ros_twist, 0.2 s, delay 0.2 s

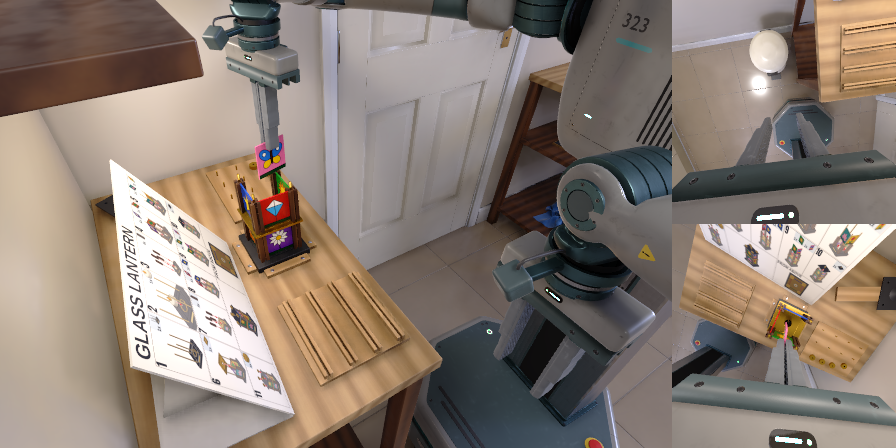R 540 -367 264, 2 1 -100, 35 -94 0, 2. L 407 140 178, 0 0 -100, 6 -100 0, 46. Base. Camera 719 265 630, -33 -67 -66, -90 45 -1

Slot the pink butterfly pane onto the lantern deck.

right_twist: {linear: {x: 0.027, y: -0.062, z: -0.016}, angular: {x: 0.01, y: -0.01, z: -0.35}}
right_gripper: {position: 0.000}
left_twist: {linear: {x: 0.000, y: -0.002, z: 0.000}, angular: {x: 0.00, y: 0.00, z: 0.00}}
left_gripper: {position: 0.046}
cmd_vel: {linear: {x: 0.000, y: 0.000}, angular: {z: 0.00}}
